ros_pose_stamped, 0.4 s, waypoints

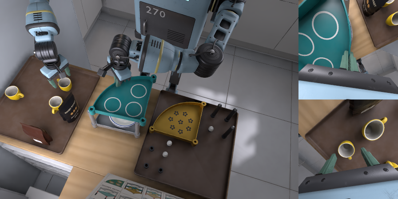R 477 -366 971, 0 0 -100, 96 -27 -1, 76. L 449 -78 1081, 10 -8 -99, -61 -80 0, 3. Base. Camera 912 201 1931, -46 -13 -88, -37 93 5
right_pose: {position: {x: 0.4770, y: -0.3656, z: 0.9712}, orientation: {x: -0.798, y: -0.603, z: 0.001, w: 0.002}}
right_gripper: {position: 0.0763}
left_pose: {position: {x: 0.4492, y: -0.0782, z: 1.0809}, orientation: {x: 0.945, y: -0.319, z: 0.062, w: 0.022}}
left_gripper: {position: 0.0033}
base: {forward: 0.0000, left: 0.0000, turn_left: 0.000}

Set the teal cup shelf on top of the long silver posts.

right_pose: {position: {x: 0.4764, y: -0.3647, z: 0.9713}, orientation: {x: -0.797, y: -0.604, z: 0.000, w: 0.000}}
left_pose: {position: {x: 0.4427, y: -0.1044, z: 1.0792}, orientation: {x: 0.945, y: -0.320, z: 0.064, w: 0.020}}
left_gripper: {position: 0.0000}
base: {forward: -0.0001, left: -0.0002, turn_left: 0.000}
